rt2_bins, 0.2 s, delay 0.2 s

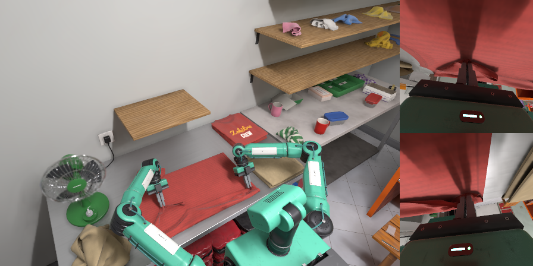R 474 -227 882, -58 0 -81, -1 -100 1, 3. L 585 246 882, -61 0 -79, 0 -100 0, 3. Base. Camera -213 467 1974, 69 -38 -61, -48 -88 1

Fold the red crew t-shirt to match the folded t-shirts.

0 130 126 127 128 128 128 183 131 128 127 128 129 128 183 128 128 128
